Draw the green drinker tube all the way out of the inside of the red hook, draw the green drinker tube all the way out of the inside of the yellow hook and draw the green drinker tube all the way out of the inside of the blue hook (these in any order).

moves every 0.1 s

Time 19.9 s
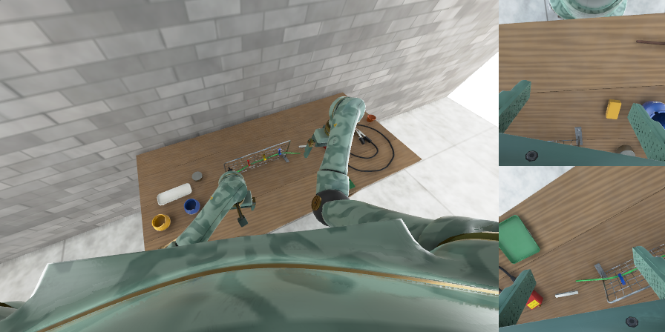C558 R572639351500600500401500490110e550604284 L488667302501600500401501490110e445614244

hold
Le495500503
Le488499509
Le484499512
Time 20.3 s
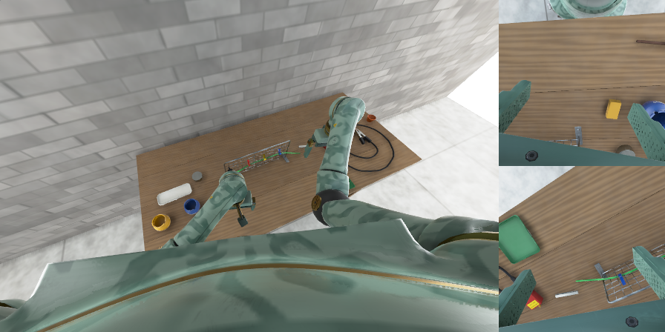C558 R572639351500600500401500490110e550604284 L488667302501600500401501490110e443614246

hold
hold
hold
hold
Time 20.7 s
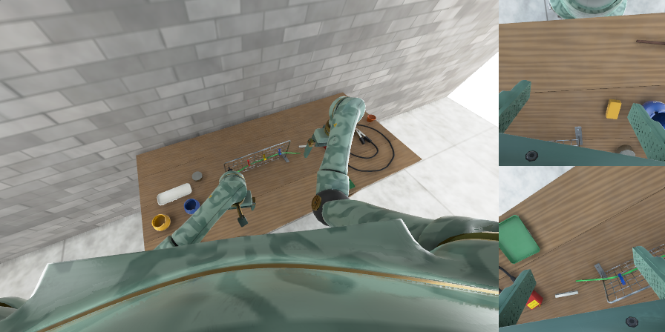C558 R572639351500600500401500490110e550604284 L488667302501600500401501490110e440614248

R500499499 B500497503
B500492508
B501485515
L502499500 B501477522
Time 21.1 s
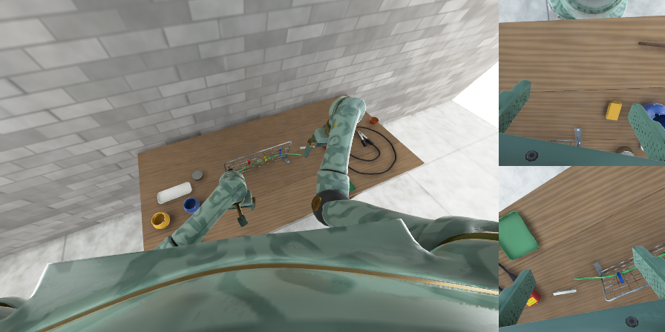C558 R572639351500600501400500490110e551604284 L488667302501600500401501490110e441614248

B501470529
B502465535
B502460539
B502456543
